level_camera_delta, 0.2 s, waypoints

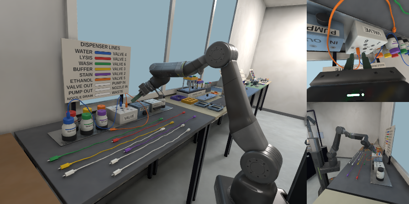R -93 283 979, -70 71 6, -17 -9 -98, 24. Base. Camera 410, 3 28 96, 100 -9 0

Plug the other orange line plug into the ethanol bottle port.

R538468496477523500500 B500500500
